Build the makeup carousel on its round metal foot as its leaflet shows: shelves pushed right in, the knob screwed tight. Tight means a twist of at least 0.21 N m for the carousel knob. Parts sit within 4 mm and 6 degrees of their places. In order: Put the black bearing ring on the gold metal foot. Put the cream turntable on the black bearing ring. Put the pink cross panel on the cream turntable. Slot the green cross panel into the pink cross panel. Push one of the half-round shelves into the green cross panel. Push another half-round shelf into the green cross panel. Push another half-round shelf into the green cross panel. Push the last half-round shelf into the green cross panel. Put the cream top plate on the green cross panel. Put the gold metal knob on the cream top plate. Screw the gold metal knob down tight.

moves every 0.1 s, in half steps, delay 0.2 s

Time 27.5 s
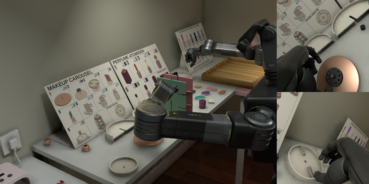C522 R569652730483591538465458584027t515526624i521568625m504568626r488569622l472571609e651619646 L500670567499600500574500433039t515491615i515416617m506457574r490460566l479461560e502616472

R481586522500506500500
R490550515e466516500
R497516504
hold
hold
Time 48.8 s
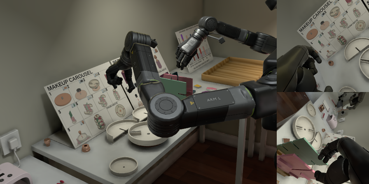C522 R545622619467591525438499421026t515527624i523568625m506567625r490540566l478539560e645603639 L478612534500600500574500433039t515491615i515416617m506457574r490460566l479461560e512599449

R500500500
hold
hold
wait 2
R500498498
hold
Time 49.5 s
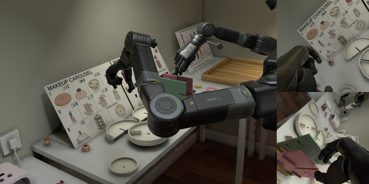C522 R544626620467591525438500421026t515527624i523568625m506567625r490540566l478539560e645604639 L478612534500600500574500433039t515491615i515416617m506457574r490460566l479461560e513599449

hold
R502498498
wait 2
R496514501500498500500
R489532505502496500500
R485542506
R485538506
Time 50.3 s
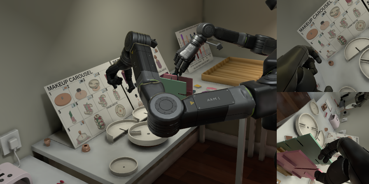C522 R543628620467591525439500421026t515527624i523568625m506567625r490540566l478539560e644605639 L478612534500600500574500433039t515491615i515416617m506457574r490460566l479461560e513599449

R489530507
R491524505
R493520505
R494518503
R497512504
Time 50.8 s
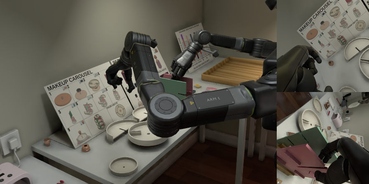C522 R540636621467591525440500420026t515527624i523568625m506567625r490540566l478539560e643609638 L478612534500600500574500433039t515491615i515416617m506457574r490460566l479461560e513599449

hold
hold
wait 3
Lt500501501i500499501m500500501
Lt501505504i502494505m499499511
Lt503512508i504486508m498487534
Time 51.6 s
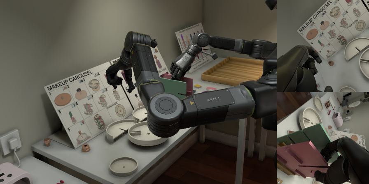C522 R540638622467591525440500420026t515527624i523568625m506567625r490540566l478539560e643609638 L478612534500600500574500433040t515491616i515415617m506457575r490460566l479461560e513599449

Lt500517507i505485507m499456547
Lt498514503i506490503m501442536
Lt499509500i505495500m502452515
Lt500504499i504497499m502475501
Li502497499
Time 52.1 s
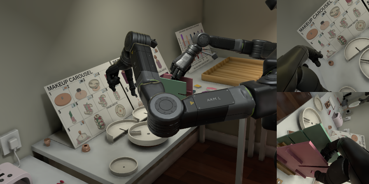C522 R540638622467591525440500420026t515527624i523568625m506567625r490540566l478539560e643609638 L478612534500600500574500433096t515510624i522397625m506402626r490460566l479461560e513599449

hold
Rt500505500i500496500m500496500
hold
Rt500505500i500496500m500496500
Rt500504500i500496500m500496500
